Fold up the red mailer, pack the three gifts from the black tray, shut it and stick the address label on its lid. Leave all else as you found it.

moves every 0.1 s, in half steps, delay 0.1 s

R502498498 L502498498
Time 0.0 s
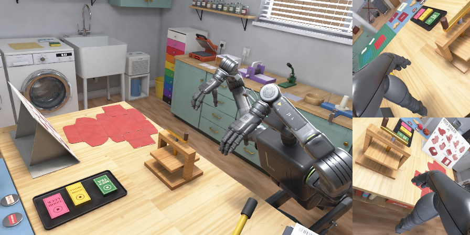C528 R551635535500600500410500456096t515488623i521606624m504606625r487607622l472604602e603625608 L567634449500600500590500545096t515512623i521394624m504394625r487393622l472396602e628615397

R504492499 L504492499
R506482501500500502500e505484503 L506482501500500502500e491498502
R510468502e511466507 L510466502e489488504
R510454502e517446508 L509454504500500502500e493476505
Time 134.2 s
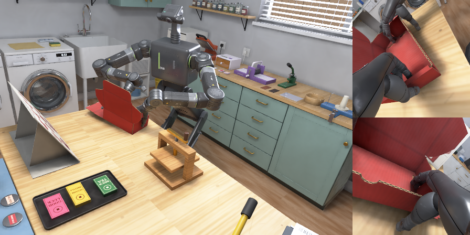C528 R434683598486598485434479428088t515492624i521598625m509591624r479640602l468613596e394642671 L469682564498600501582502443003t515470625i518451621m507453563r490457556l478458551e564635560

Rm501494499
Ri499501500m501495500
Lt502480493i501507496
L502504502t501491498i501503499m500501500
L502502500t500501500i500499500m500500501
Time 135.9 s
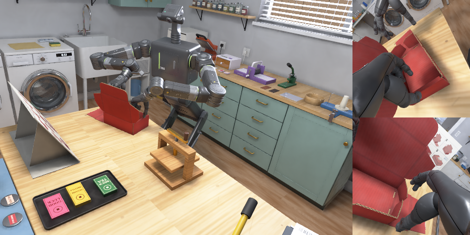C528 R430662599492597476442476422085t515491624i522598625m510584623r483641602l468613596e389631676 L468666566497600498583502444026t515482624i515426625m507457573r490460565l478460557e564628558

R426484520470456489500 L484458525487496501500
R435484516473460492500 L489464520489498502500l501501501e489472493
R459490511481474494500 L495478511494498501500i500499500e491480496
R480494506
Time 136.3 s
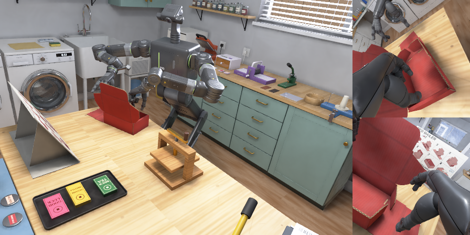C528 R417659601506591459463464414085t515491624i522598625m510584623r483641602l467613596e384625709 L465658570497599490584497446026t515482624i515426625m507456574r490460566l478460559e561623557

hold
hold
hold
L502498502
hold
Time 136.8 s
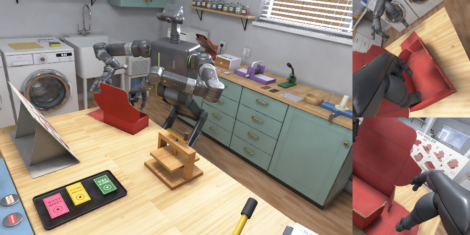C528 R415658601509590457464463414085t515491624i522598625m510584623r483641602l467613596e385624714 L465658570497599489584497446027t515482624i515425625m507456574r490460566l479461559e561622557

L503498503
hold
hold
hold
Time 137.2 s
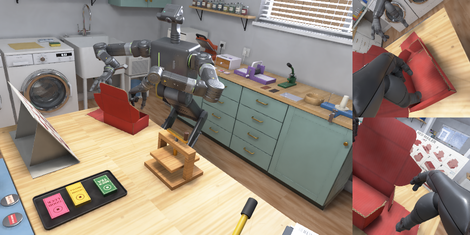C528 R415658602509590457464463414085t515491624i522598625m510584623r483641602l467613596e385624714 L465658570497599489584497446027t515482624i515425625m507456574r490460566l479461559e561622557

Li500499501m500500501
Lt500505501i500493502m499500508r500501503l500501501
R502498500 Lt500515501i502483501m498492528r500502518l501504509
Lt500524500i505479500m498466546r497482546l500495534
Lt500524498i505478498m498443540r496443551l496465547
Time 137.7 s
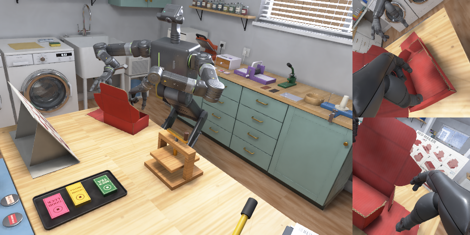C528 R415659602509590457464463414085t515491624i522598625m510584623r483641602l467613596e385624714 L465658570497599489584497446044t515492625i516412627m505454594r490463579l480464566e561622557

Lm500454521r496439534l490436532
Lt500507498m500473503r500454508l492442507
R502498500 Lm500487499r501481498l497469493
Lr501491498l501490495
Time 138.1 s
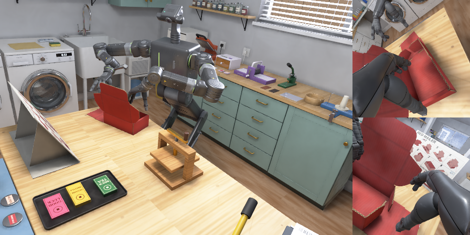C528 R415659602509590457464463414085t515491624i522598625m510584623r483641602l467613596e385624714 L465658570497599489584497446096t515512623i520396625m504400625r487399623l471402606e561622557

hold
Lm500499500
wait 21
Rt505503501i499503499
Rt533523501i500511496m501507502
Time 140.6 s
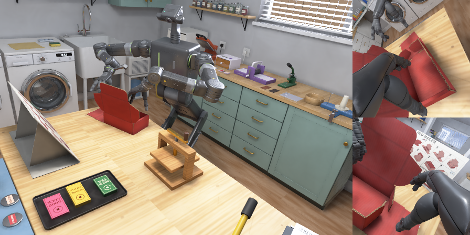C528 R415659601509590457464463414085t515491624i522598625m510584623r483641602l467613596e385624714 L465658570497599489584497446096t515512623i520396625m504394625r487393621l472396602e561622557

Rt556553488i502529486m501530502r500501499l499502498
Rt551578468i504538477m500553491r500503497l496505495
Rt515585454i504532476m496552482r500504496l494508492
Rt486562463i502516486m494536479l493511488
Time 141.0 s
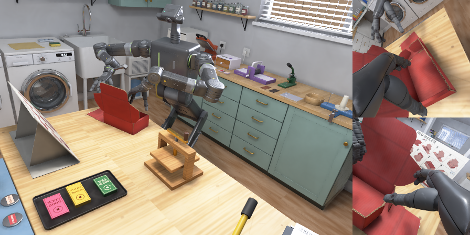C528 R415659602509590457464463414066t573540613i524626612m510616625r483642601l467614596e385624714 L465658570497599489584497446096t515512623i520396625m504394625r487393621l472396602e561622557

Rt479532481i501506493m495516487l496506492
Rt488509496i499498502m498504496
Rt496494506i493478519m499480514r500491508l500499500
Rt493479512i490445530m499432519r502453523l502479513
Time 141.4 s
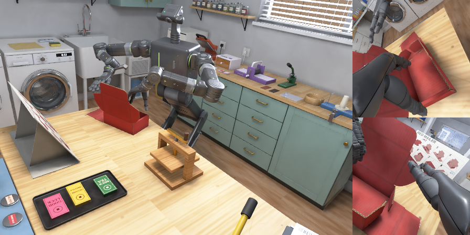C528 R415659601509590457464463414031t560601576i526642598m505651605r483645598l461621588e385624714 L465658570497599489584497446096t515512623i520396625m504394625r487393621l472396602e561622557

Rt483466511i493418522m501402487r505410505l510439511
Rt471458500i498430507m502422457r506412464l515423482
Rt471463493i500460497m504464453r505447449l512445458
Rt482478493l509480465
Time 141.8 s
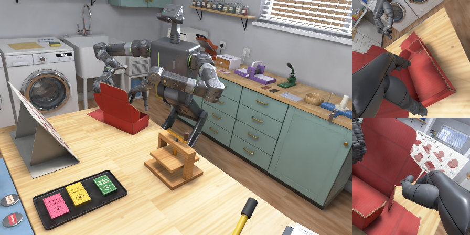C528 R415659602509590457464463414000t541568588i517563628m505551599r488554603l469558598e385624714 L465658570497599489584497446096t515512623i520396625m504394625r487393621l472396602e561622557

Rt492491497i500496499r501498490
Rt498498498i500498499r500500495l501500495
Rt498498499i500498499
R500500498 L502500502t500491501i501504500m500505500r500504500l500503502
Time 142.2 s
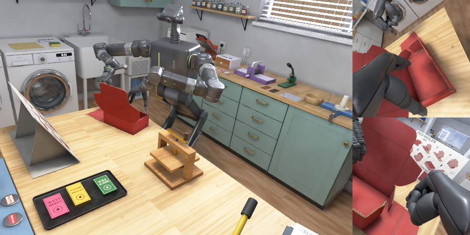C528 R415659602509590457464463414000t523546582i517550625m507544575r490540569l478538562e385624714 L465658570497599489584497446096t515512623i520396625m504394625r487393621l472396602e561622557

R497504493t499500499i500501500l500500499 L497508505t500485501i501509500m500510500r500510500l500507504
R495508487t499500499i500502501 L490518510t500484501i500510500m500513500r500512500l500509505
R492512482i500502501 L483528513t500486500i500507499m500513500r500512500l501510504
R491516477 L480532514t500493500i500509499m500512500r500512500l501510503
